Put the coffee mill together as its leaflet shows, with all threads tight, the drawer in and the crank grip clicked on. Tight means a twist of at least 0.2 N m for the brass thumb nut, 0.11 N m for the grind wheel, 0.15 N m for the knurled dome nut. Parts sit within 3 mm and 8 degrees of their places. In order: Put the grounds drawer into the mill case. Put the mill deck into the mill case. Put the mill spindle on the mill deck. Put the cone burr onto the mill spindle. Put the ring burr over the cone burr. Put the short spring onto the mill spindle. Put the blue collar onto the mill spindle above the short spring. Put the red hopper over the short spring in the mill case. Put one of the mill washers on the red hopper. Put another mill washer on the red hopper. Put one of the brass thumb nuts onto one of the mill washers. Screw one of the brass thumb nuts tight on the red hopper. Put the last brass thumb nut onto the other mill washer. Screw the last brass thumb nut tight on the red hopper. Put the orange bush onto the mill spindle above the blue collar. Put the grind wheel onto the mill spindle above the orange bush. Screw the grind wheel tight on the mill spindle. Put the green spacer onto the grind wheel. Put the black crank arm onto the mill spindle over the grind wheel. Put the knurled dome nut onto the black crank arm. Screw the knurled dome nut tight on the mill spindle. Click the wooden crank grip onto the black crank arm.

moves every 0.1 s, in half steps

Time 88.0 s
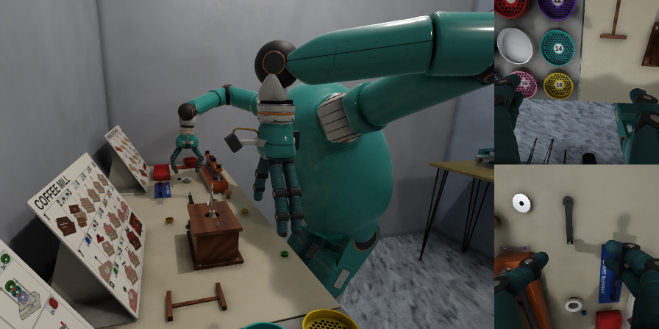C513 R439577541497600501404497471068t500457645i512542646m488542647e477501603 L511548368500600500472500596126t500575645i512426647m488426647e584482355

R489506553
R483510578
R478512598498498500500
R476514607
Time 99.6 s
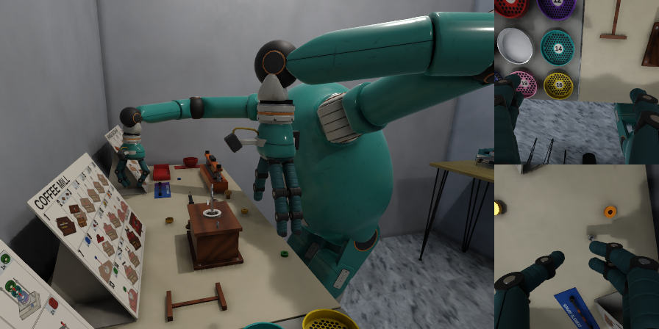C513 R396582503497600500400497509029t500476646i512523647m488522647e447515560 L511547368500600500472500596126t500575645i512426647m488426647e584483355

R442554525501506502500
R466562514
R486560507
R496546501
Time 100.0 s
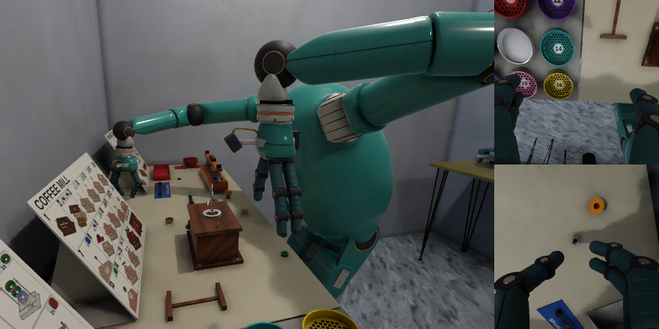C513 R390594506496600501401496510030t500476646i512523647m488523647e446522556 L511548368500600500472500596126t500575645i512426647m488426647e584483355

R498526500
R500508498
R502500499500502500500
hold
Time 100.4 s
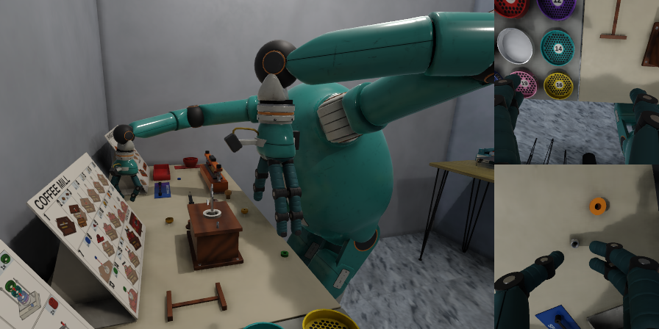C513 R390596505496600501401496511030t500476646i512523647m488523647e446523555 L511548368500600500472500596126t500575645i512426647m488426647e584483355

R500500500
R500504500
R502524499500498500500
R507546498
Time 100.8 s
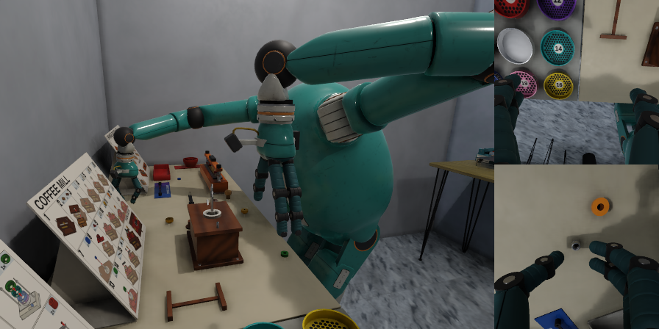C513 R390599505496600500401496510030t500476646i512523647m488523647e446525555 L511548368500600500472500596126t500575645i512426647m488426647e584483355

R504550499500498500500
R502540500
R500524500
R500508500
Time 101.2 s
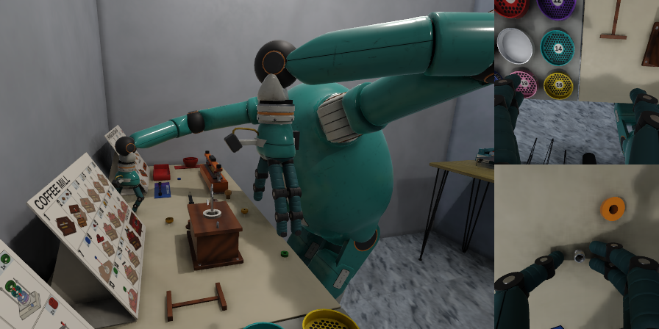C513 R391606505496600500401496510030t500476646i512523647m488523647e447529554 L511548368500600500472500596126t500575645i512426647m488426647e584483355

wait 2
Rt500505500i500495500m500495500
hold
Rt500505500i500494500m500495500
Rt500505500i500494500m500495500
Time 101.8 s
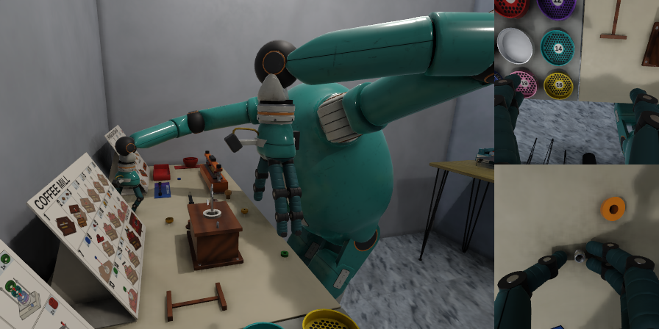C513 R391606505496600500401496510021t500480646i512519647m488518647e447529554 L511548368500600500472500596126t500575645i512426647m488426647e584483355

Rt500505500i500495500m500495500
Rt500505500i500494500m500495500
Rt500505500i500494500m500495500
Rt500505500i500494500m500495500
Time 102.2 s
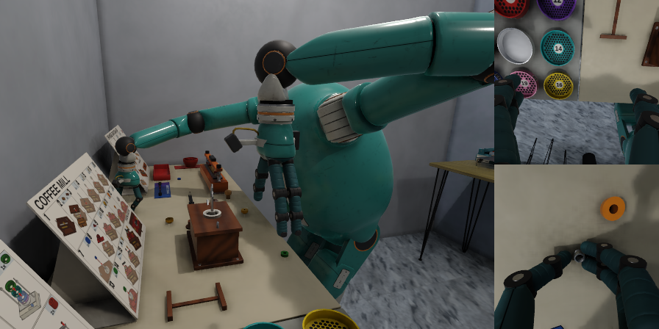C513 R391606505496600500401496510009t500486646i512512647m488513647e447529554 L511548368500600500472500596126t500575645i512426647m488426647e584483355

Rt500505500i500494500m500495500
Rt500501500i500494500m500494500
Rt500503499i500498499m500498499
Rt500506497i500497498m500496498
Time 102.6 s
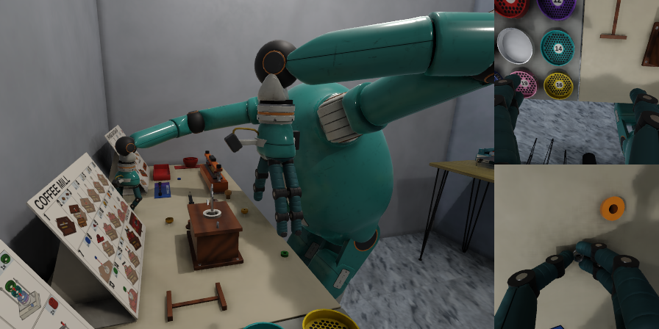C513 R391606505496600500401496510004t500488646i512507647m488510648e447529554 L511548368500600500472500596126t500575645i512426647m488426647e584483355

R502486499e497484503
R507460496t500507497i500496498m500494497
R523438483m500494498
R554436464
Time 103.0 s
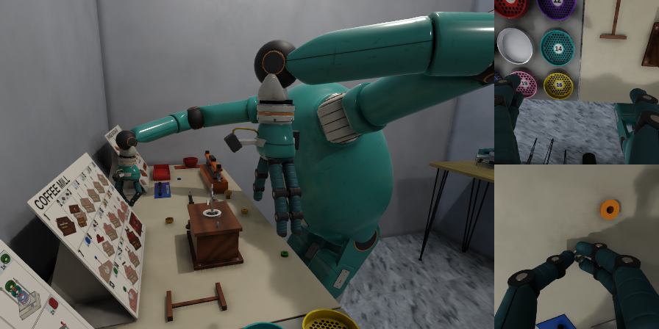C513 R393599504496600500401496510002t500489645i512507646m488510647e446524556 L511547368500600500472500596126t500575645i512426647m488426647e584483355

R574438448
R584442442
R589444439
R589446437e495472486
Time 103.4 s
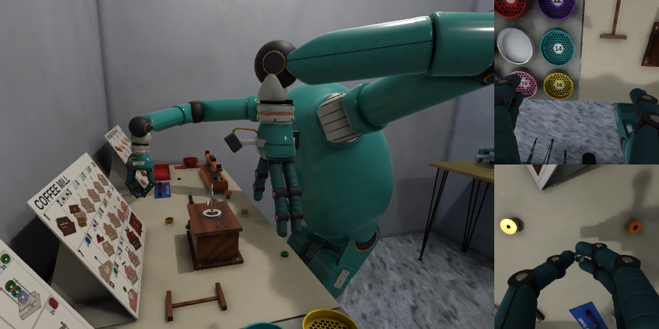C513 R411586492495600501401495510002t500490645i512507646m488510647e446518558 L511548368500600500472500596126t500575645i512426647m488426647e584483355

R589448437e493472478
R591446438e493474471
R589448439
R587446439
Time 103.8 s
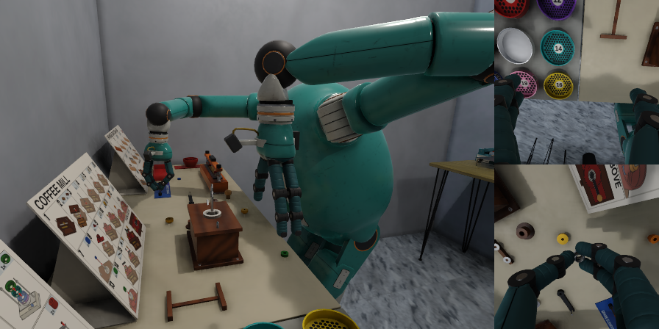C513 R430574478495600501401495510002t500490645i512507646m488510647e445513552 L511548368500600500472500596126t500575645i512426647m488426647e584483355

R588446441
R591446440
R589446439
R589446439e501466428
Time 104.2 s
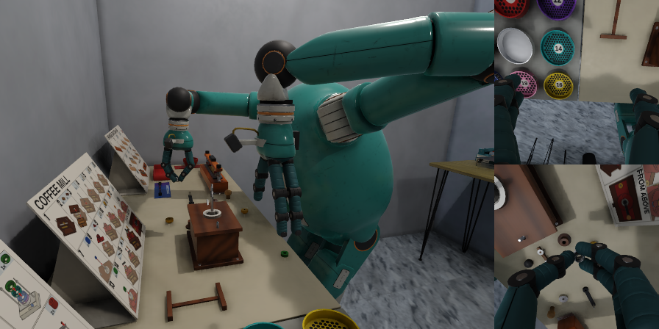C513 R447564467495600501401495510002t500490645i512507646m488510647e443508539 L511548368500600500472500596126t500575645i512426647m488426647e584483355

R589448439500498498500
R589446439
R586452441t500506498i500497499m500493497
R582464444
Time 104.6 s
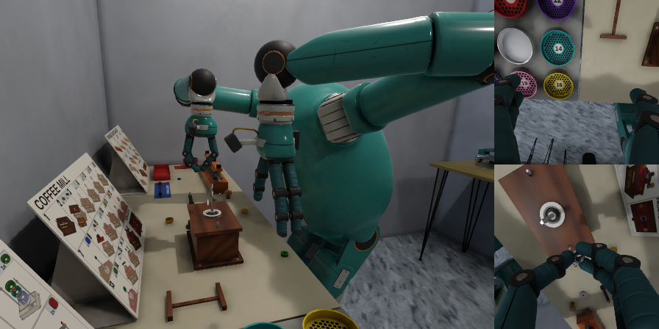C513 R469551452495600501401495509002t500490645i512507646m488510647e446500522 L511548368500600500472500596126t500575645i512426647m488426647e584483355

R564488458
R534518477
R510528494498500500500
R500516500
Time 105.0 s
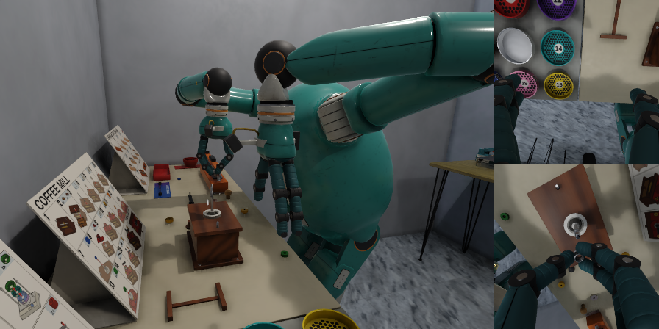C513 R478552447495600501401495509002t500490645i512507647m488509647e448500513 L511548368500600500472500596126t500575645i512426647m488426647e584483355

Rt500504499i500498500m500495498
hold
hold
R499516487500500498500t500505498i500498499
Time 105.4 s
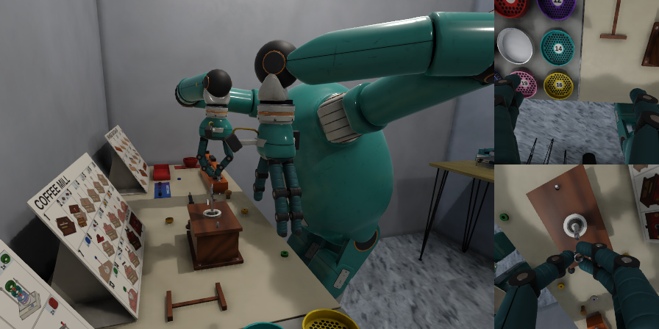C513 R478553447495600501401495509002t500489646i512508647m488509647e448501513 L511548368500600500472500596126t500575645i512426647m488426647e584483355

R497530479
R498530483
R500524492
R499524498500500500500
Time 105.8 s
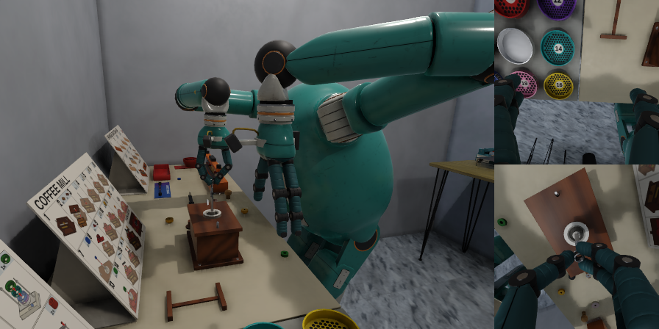C513 R478558443496600501400496509002t500489646i512508647m488509647e448504511 L511548368500600500472500596126t500575645i512426647m488426647e584483355

R500526500
R500534500
R500544500
R500554500e500524500
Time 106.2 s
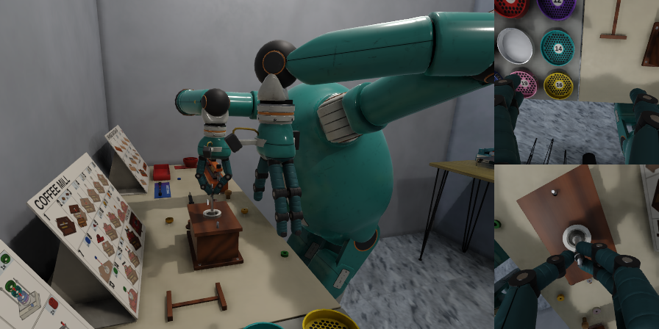C513 R477566443496600501400496509002t500489646i512508647m488509647e448509511 L511548368500600500472500596126t500575645i512426647m488426647e584483355

R500560500
R500550500
R500536500
R500518500
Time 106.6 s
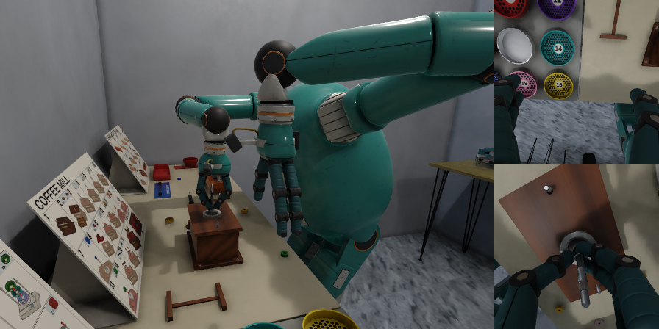C513 R478577443496600501400496509002t500489646i512508647m488509647e448514511 L511548368500600500472500596126t500575645i512426647m488426647e584482355

R500506500
hold
hold
Rt500503498m500496498
R500498500t500501500i500499500m500499500
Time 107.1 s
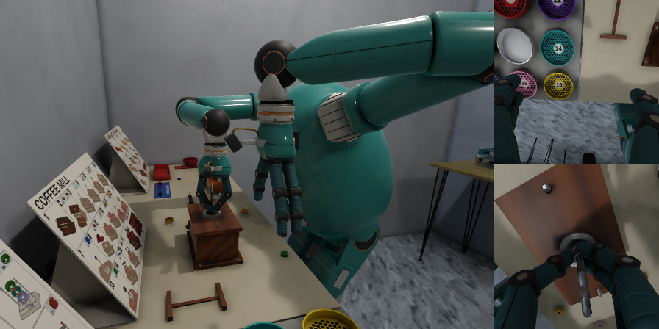C513 R478577443496600501400496509002t500489646i512508647m488509647e448515511 L511548368500600500472500596126t500575645i512426647m488426647e584482355

R500496500t500499500i500501500m500501500
R500494500t500498500i500503500m500502500
R500486500t500497500i500504500m500503500
R500478500t500496500i500505500m500504500
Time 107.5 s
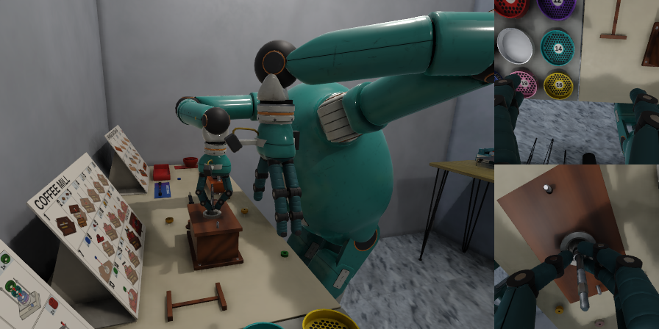C513 R478576443496600501400496509007t500487646i512510647m488512647e448514511 L511548368500600500472500596126t500575645i512426647m488426647e584482355

R500482500t500489500i500513500m500512500
Rm500510500
hold
hold
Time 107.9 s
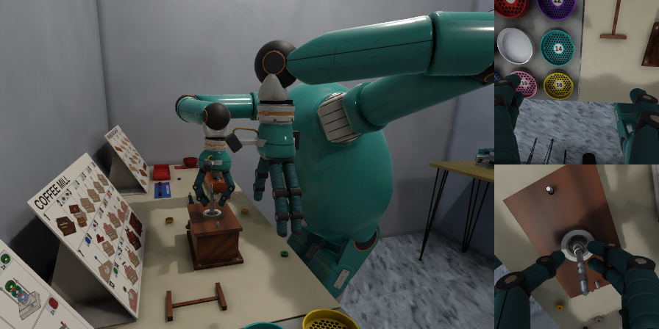C513 R478574443496600501400496509028t500477646i512522647m488522647e448513511 L511548368500600500472500596126t500575645i512426647m488426647e584482355

hold
Rt500493502i500508502m500508502
Rt500476505i500524504m500524504
Rt500461502i500535502m500535502
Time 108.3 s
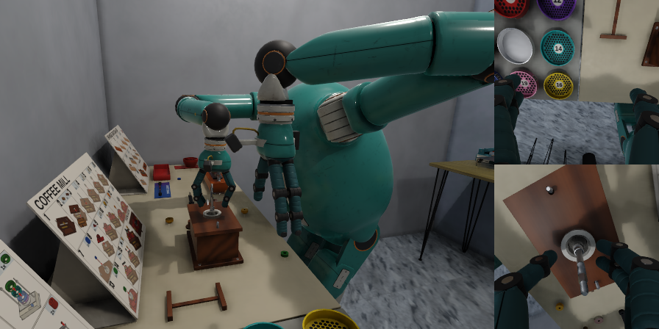C513 R478574443496600501400496509060t500460650i512538651m488538651e448513511 L511548368500600500472500596126t500575645i512426647m488426647e584482355

Rt500458497i500541497m500541497
Ri500530496m500530496
Rt500485496i500517496m500517496
hold
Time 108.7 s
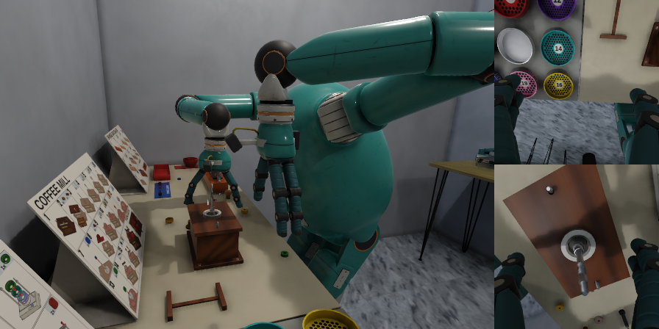C513 R478574443496600501400496509126t500425646i512573647m488573647e448513511 L511548368500600500472500596126t500575645i512426647m488426647e584482355

Rt500498499
R497502503t500504500i500496500m500496500
R489504528500494500500t500513500i500488500m500488500
R478506556500486500500i500489500m500488500
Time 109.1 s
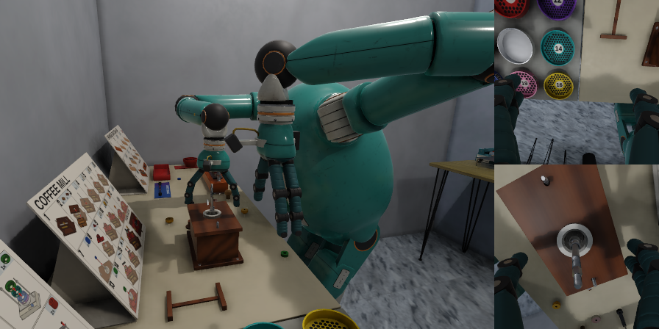C513 R477574446496600501400496507121t500430646i512568647m488568647e447513513 L511548368500600500472500596126t500575645i512426647m488426647e584482355

R467508585500478500500t500510499i500490499m500490499
R460512606500474500500t500507499i500490499m500489499
R455512617502472500500t500506500i500489500m500489500e487494629
R455512619501470502500t500506500i500488500m500488500e499488631
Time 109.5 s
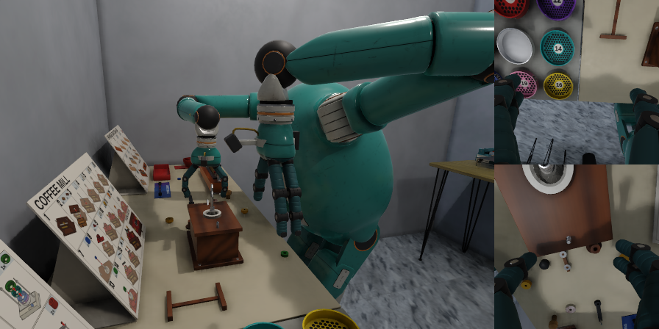C513 R467576470496600500401496486092t500443646i512552647m488552647e443513537 L511548368500600500472500596126t500575645i512426647m488426647e584482355

R457512617502470500500t500506500i500488497m500487496e511490632
R458514615500472500500t500507500i500488493m500488492e525490634
R456514615500472500500t500508500i500487486m500486485
R455514619502472500500t500509498i500488487m500489488
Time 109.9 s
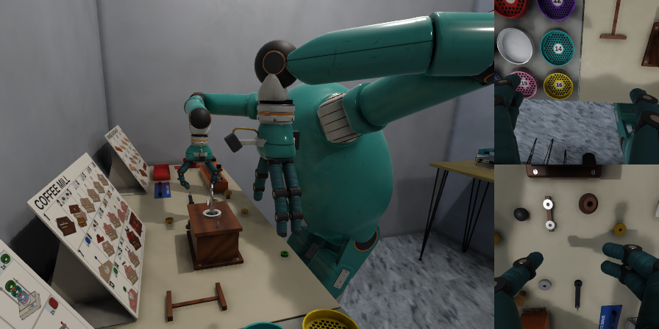C513 R457580496496600498407496465065t500451646i512535636m488533635e448511567 L511548368500600500472500596126t500575645i512426647m488426647e584483355

R457512617502472500500t500509494i500489492m500490493
R458512615502470500500t500509490i500490497m500490498
R455512617500470500500t500511487i500494499m500494499
R455512617500470502500t500511490i500495500m500495500
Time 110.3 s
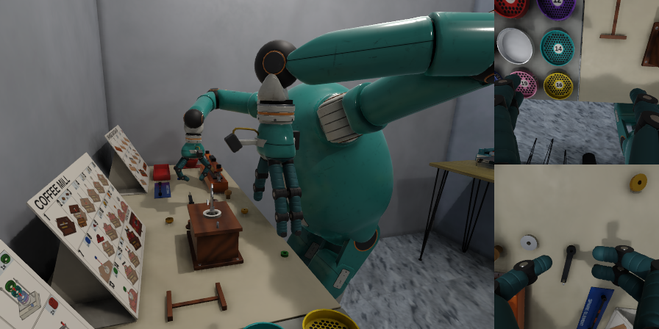C513 R448582521496600497416495445041t500466633i512524631m488524631e463506591 L511548368500600500472500596126t500575645i512426647m488426647e584483355

R455512617501470502500t500509494i500497500
R455512617502470500500t500507498m500498500
R455512617500472500500t500506500
R455512617500472500500t500505500
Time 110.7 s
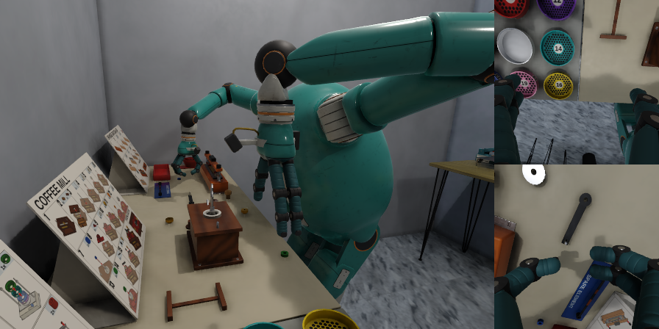C513 R438585546497600496430495429030t500475630i512522631m488522631e479499604 L511548368500600500472500596126t500575645i512426647m488426647e584483355

R457512619502470500500
R457512617502470500500
R455512617500470500500t500501500
R456512615500470500500
